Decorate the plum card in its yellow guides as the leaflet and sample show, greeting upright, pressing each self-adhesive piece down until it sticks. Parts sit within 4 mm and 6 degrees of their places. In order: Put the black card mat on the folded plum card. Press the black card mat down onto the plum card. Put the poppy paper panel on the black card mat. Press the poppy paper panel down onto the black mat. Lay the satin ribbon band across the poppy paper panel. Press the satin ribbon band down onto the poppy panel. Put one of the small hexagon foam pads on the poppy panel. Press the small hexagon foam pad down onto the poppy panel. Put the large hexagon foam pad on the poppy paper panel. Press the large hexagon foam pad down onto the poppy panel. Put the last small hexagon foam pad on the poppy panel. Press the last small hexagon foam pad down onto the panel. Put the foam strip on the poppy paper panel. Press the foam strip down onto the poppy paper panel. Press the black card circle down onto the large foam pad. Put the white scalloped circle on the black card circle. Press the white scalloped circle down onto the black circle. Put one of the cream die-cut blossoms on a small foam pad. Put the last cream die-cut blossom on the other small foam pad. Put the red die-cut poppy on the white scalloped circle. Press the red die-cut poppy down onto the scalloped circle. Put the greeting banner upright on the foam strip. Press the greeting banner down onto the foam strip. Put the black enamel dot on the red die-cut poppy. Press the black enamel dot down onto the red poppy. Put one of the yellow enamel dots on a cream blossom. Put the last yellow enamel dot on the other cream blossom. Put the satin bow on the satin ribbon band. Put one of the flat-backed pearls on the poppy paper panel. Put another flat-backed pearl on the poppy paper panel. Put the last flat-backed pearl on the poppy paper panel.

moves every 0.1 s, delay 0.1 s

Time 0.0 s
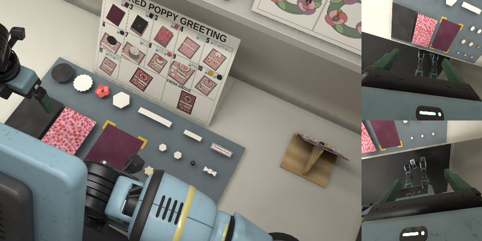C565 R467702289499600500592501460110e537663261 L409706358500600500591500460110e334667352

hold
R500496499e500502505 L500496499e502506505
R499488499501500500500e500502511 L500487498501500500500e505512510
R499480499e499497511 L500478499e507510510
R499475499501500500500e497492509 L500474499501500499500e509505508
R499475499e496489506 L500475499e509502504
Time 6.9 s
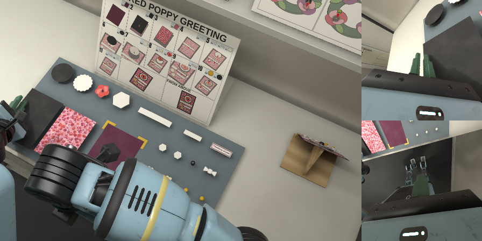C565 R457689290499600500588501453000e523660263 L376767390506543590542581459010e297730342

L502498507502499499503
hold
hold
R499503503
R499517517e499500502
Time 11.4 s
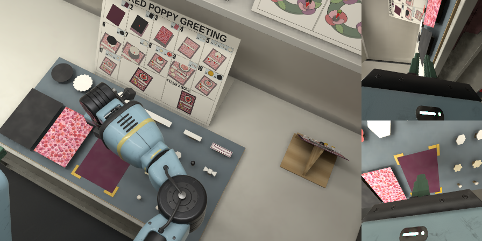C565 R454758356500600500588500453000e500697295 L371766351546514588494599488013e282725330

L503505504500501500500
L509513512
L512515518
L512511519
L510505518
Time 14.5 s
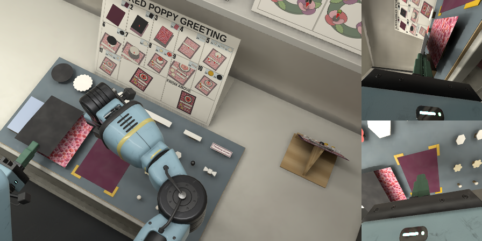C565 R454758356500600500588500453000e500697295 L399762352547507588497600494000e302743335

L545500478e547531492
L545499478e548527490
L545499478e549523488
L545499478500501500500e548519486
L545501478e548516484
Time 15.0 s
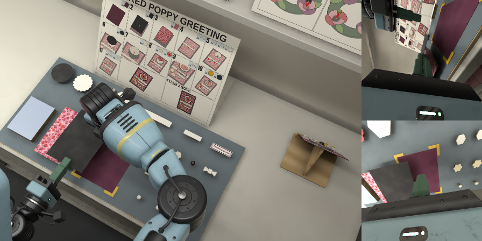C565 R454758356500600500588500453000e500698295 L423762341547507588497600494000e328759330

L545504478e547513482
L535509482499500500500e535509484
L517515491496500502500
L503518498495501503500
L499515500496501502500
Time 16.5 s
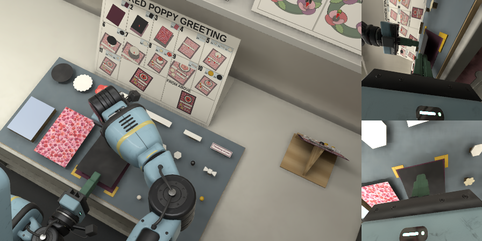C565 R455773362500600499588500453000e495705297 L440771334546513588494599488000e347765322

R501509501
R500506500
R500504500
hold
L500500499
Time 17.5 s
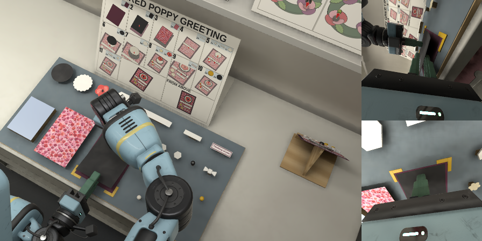C565 R455776362500600500588500453000e493707298 L440771334546513588494599488012e347765321

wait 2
L500500500
L497500495
L494500489500500501500
L491499483
R500502500 L487498481e495503493
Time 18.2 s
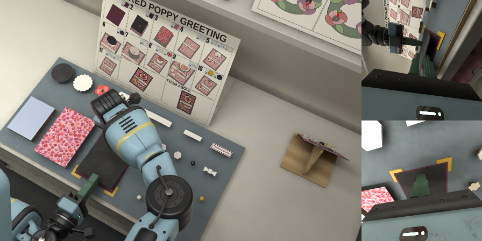C565 R455776362500600500588500453000e493707298 L439771332546514588494599488012e346766320

R500498500 L477499494e482498503
R499494498 L467501510e468493512
R492492487500501501500 L462501519e461489516
R486495474 L462501519e460487516
R484499468500500500500 L463501518e460485515
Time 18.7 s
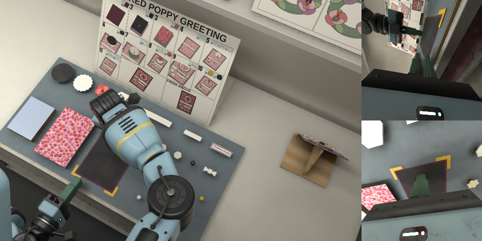C565 R454775360499600500588501452000e495706297 L425771331546514588493599488012e334764323

R484502470 L464501518500500500500e460482514
R489505481 L463501519e460480513
R496506493 L465501519500500500500
R500507499 L481501517
R500505501 L499501515
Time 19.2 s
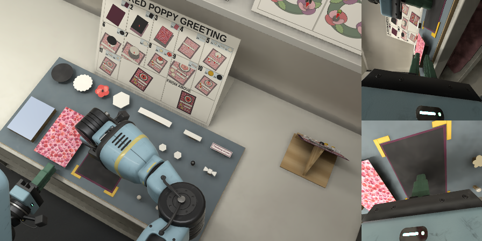C565 R448776348500600500588500452000e500707294 L405771341546514588493599488012e313754329

R500504500 L508501514500500500500
L509501513
R500499500 L505500509
R498495496
R489494479
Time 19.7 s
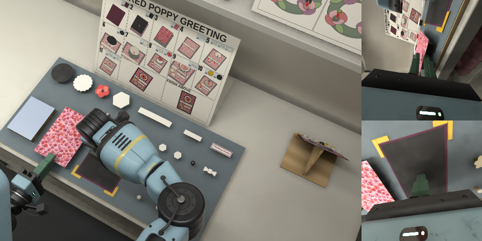C565 R448776348499600500588500452000e499707294 L407771348546514587494599488012e313752332

R481497464
R485502472
R495504490
R499506500
R500506501
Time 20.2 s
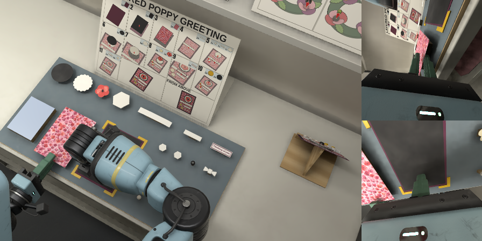C565 R442776337500600500588500452000e502708292 L406771348546514587494599488012e312752332

R500504500
R500502500e500498501
R500493500e501493501
R501483502e502489501
R508476512
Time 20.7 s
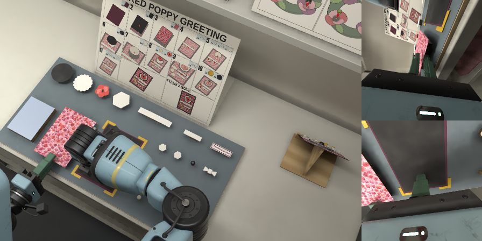C565 R442776337500600500588500452000e502707292 L406771348546514587493599488012e312752332

R516478522
R520479528
R520479529
R520479528
R518480526
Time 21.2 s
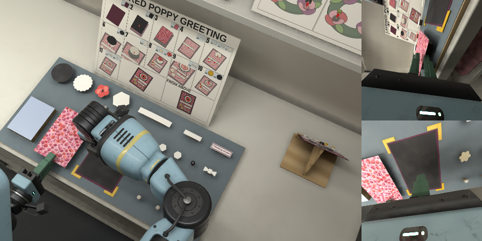C565 R450764349499600500588501453000e502701293 L407771348546514587493599488012e312752332

R511488516
R504496506
hold
hold
hold
L500500500500500500497
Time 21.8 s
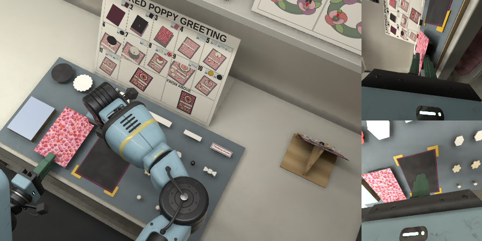C565 R455758356499600500588501453000e500698295 L406771348546514587493599488012e312752332

hold
L500500500500500500497
hold
L500500500500500500497
hold
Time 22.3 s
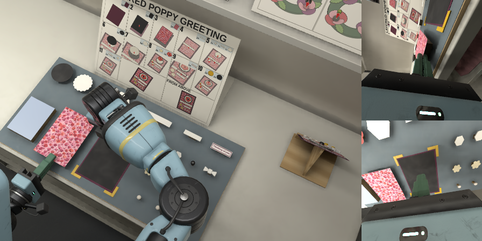C565 R455758356499600500588501453000e500698295 L406771348546514587494599488002e312752332

L500501500
L497489501501500500500
L496476502504500498500e497494506
L502477499504500498500
L512487494503500499500
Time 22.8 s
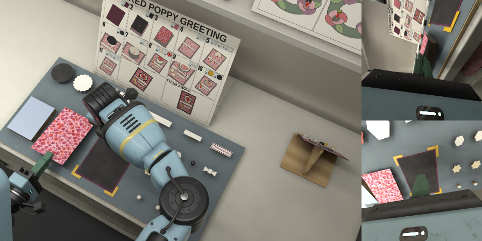C565 R455758356499600500588501453000e500698295 L406765348547510588496600491000e312751333

L528494487
L541498482e545522491
L547500480e552522489
Re500496500 L548500480e551518486
L547502480e550515483
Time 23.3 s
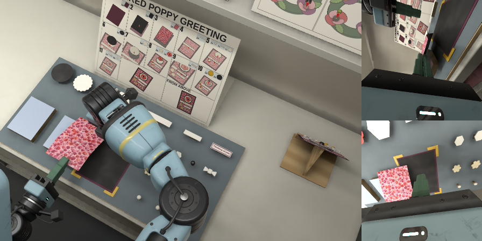C565 R455758356499600500588501453000e500698295 L421762342546507588496600494000e329759330

L543505482e545511483
L527513488498500501500e527507487
L510517496495500502500
L500516500495501502500
L499513500497501502500
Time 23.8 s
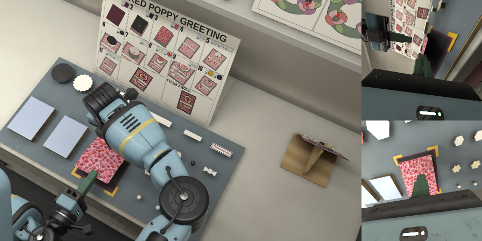C565 R455758356499600500588501453000e500697295 L439767335546511588495599490000e347764323

L499507500
L500503499499500500500
hold
L500500500
R500502501
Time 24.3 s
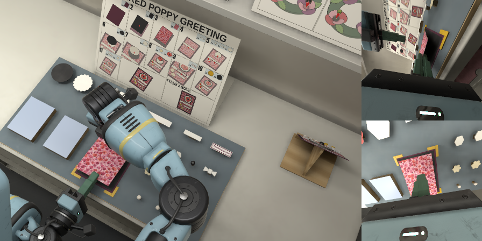C565 R455758356499600500588501453000e500697295 L439771334546514588494599487000e346765322

R500515505 L503500499
R500528509 L505501498
R500535512 L503503499
R500533512 L501502500
R499526507 L500502500
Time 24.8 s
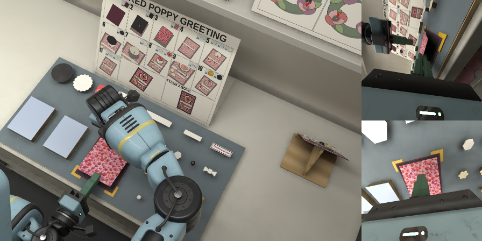C565 R455768359499600500588501452000e497703296 L440771334546514588494599487000e347765322

R500516502
R501509500
R500506500
R500503500
hold
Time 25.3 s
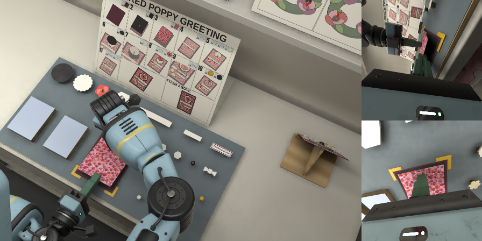C565 R455776361499600500588501452000e494708297 L440771334546514588494599487000e347765322

R500503500
hold
L500499500500500500512
hold
hold
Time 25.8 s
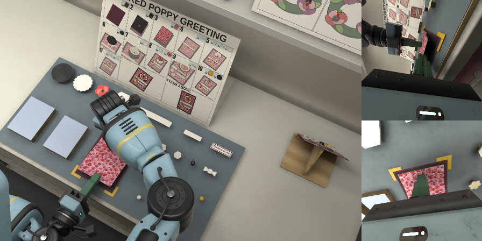C565 R455776361499600500588501453000e494708297 L440772334546514588494599487002e347765322

L500500500
hold
hold
L500500499
L497500494
L493500488
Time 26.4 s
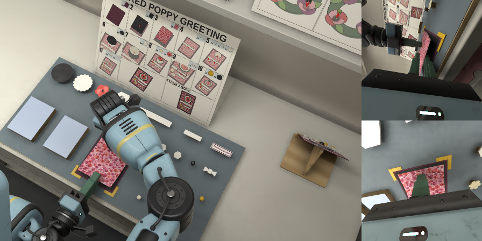C565 R455776361499600500588501453000e494708297 L440771334546514588494599487012e347765322

L490499482
R500502500 L487498480e495503493
R500498500 L481497491e488500501
R499495498500499500500 L476498505e478497509
R493492488500492500500e508492497 L473498512e473494511
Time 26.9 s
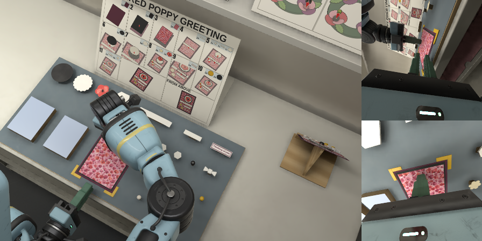C565 R455776361499600500588501453000e494708297 L434771326546514588494599487012e343766319

R487493476500485500500 L471497513e471491513
R484498470500482500500 L467495520499500501500
R485504471500483500500 L464493530496500502500
R490505482499489500500 L470490541492500504500
R497506494 L480489547489499506500e472471530
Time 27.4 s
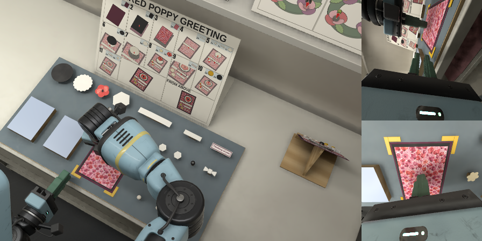C565 R449774349499600501597501475000e499706294 L417768336546517587492598485012e325760327

R500506500 L491489550487499508500e484469532
R500507501 L499491549485500509500e492470530
R500504500 L504491546484500509500e499473528
R500503500 L507493541483500509540e506476526
R500499500 L508496531482500509540
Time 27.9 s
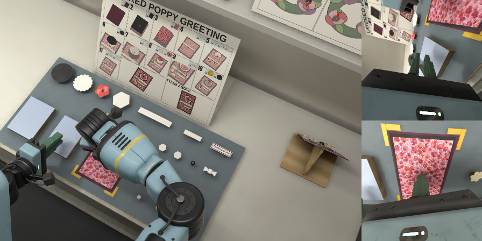C565 R448776348500600500598500479000e499707294 L412762361542544580479590461012e317744343

R498495496500499500500 L508499521482500509540
R489494479500492500500 L508500516483500509527
R481497464500487500500e509497494 L508500516483500510500
R485502472500490500500e505499496 L508500516483500510500
R495504491 L508500516483500509500
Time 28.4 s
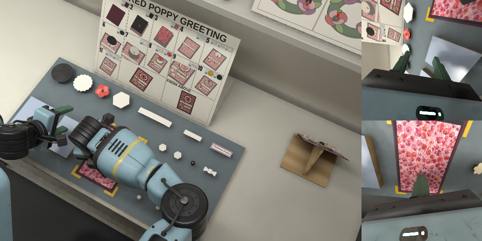C565 R444775340500600500599500489000e502706293 L416761374532573560466568435059e324736352

R499506500 L508501517483500509500
R500506501 L508501517483500509500
R500504500 L507501516483500509500
R500502500 L508500517483500509500
R500493500 L508501517483500509500
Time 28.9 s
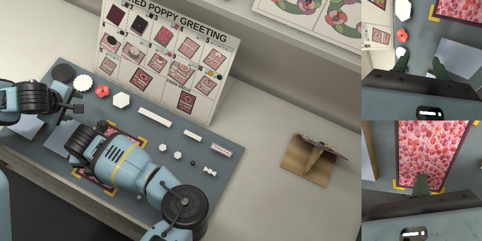C565 R442776338500600500600500492000e502707292 L420761383518592534457538418059e337730358

R502484501500499501527 L508500518483500509500
R510481510500492500500 L507500517484500509500
R518485519500485500500 L507500515485500509500
R521492524500481500500 L505500510491500506500
R522498525500481500500 L502500504497500502500
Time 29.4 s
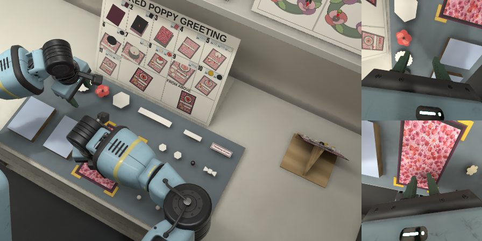C565 R446770342499600500600501504027e503703292 L424762392502600502453503412059e354722361

R522500524500481500500
R522500524500481500500e497495503
R522500524500481500500
R522500524501480499500
R522500523500480499500
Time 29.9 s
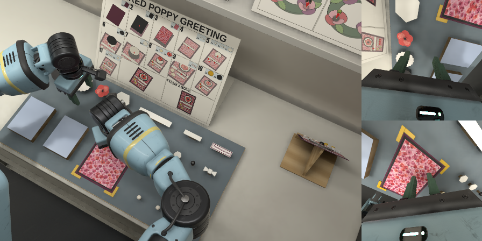C565 R458769355499600500592501539027e501701293 L425762393500600500453500412059e357721361

R522500524500481500500
R521500524500481500500
R522500524501481500500
R522500524501481500500
R522500524500481499500
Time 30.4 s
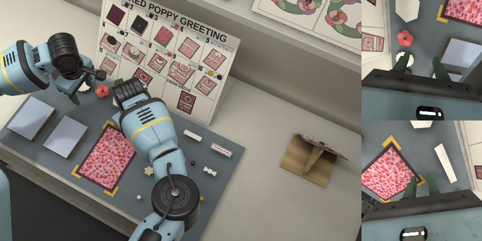C565 R470769368499600500573501569027e496702297 L425762393500600500453500412059e357721361

R521500524500481499500
R520500523501482499500
R513500515501488499500
R505500506
R501500501500499500500
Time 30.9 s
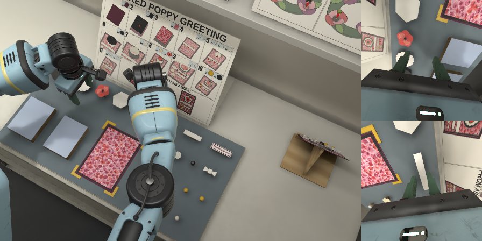C565 R480769379499600500548501588027e483703303 L425762393500600500453500412059e357721361

hold
hold
R499507500
R500514499
R499512499
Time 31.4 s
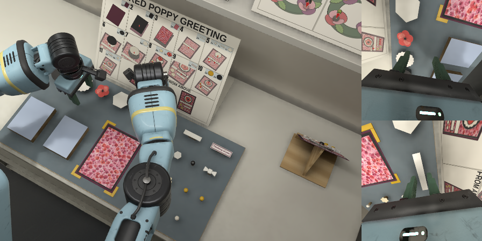C565 R480770379499600500547501588027e482703303 L425762393500600500453500412059e357721361

R500506500
hold
hold
hold
R500500500500500500490
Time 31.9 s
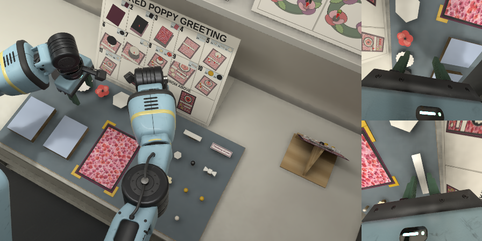C565 R480774379499600500547501588027e481705303 L425762393500600500453500412059e357721361

hold
hold
hold
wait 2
R500498500
R500494500
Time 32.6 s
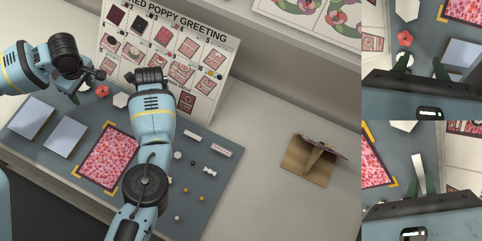C565 R480774379499600500547501588018e481705303 L425762393500600500453500412059e357721361

R500488500
R500481500
R494484494e514488496
R490494490e519493494
R493499493 L500501500
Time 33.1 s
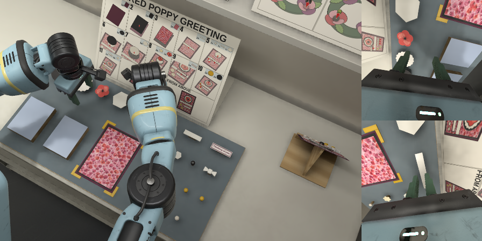C565 R478768377500600500547500588017e485702302 L425762393500600500453500412059e357721361

R498501497
hold
hold
R505504505500500500510 L500500500
R509507510
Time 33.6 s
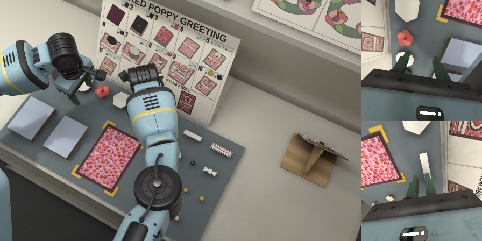C565 R478768376499600500547500588017e488701301 L425762393500600500453500412059e356721361

R506509508
R502509503
R501509500
R500508499
R499506500
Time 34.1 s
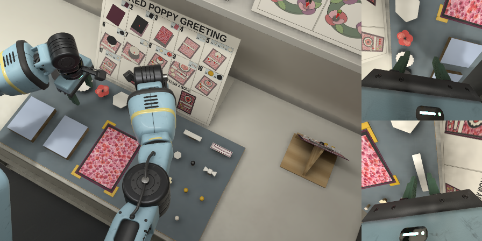C565 R480773379499600500547501588027e482704303 L425762393500600500453500412059e356721361

R500504501
hold
R500500500
hold
R500500500500500500489
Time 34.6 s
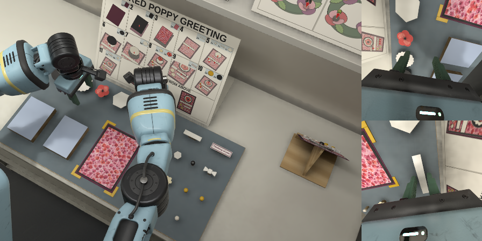C565 R480774379499600500547500588027e481705303 L425762393500600500453500412059e356721361

hold
hold
hold
hold
hold
